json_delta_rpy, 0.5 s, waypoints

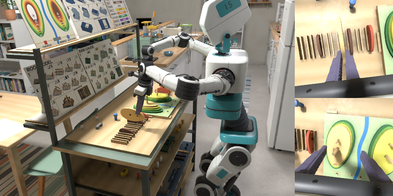R 499 43 993, 1 14 -99, -11 -98 -14, 93. L 465 299 985, 26 -10 -96, -6 -99 8, 9. Base. Camera 8 1482 1574, 30 -88 -38, -95 -31 -4

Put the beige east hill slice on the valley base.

{"right": {"position": {"x": -16.6, "y": -65.6, "z": 84.1}, "rotation": {"roll": 19.0, "pitch": -2.0, "yaw": 2.3}, "grip": 0.81}, "left": {"position": {"x": -8.1, "y": -86.4, "z": 43.8}, "rotation": {"roll": -20.0, "pitch": 0.0, "yaw": 0.5}, "grip": 0.00}, "base": {"forward": 0.1, "left": 0.0, "turn_left": 0.0}}
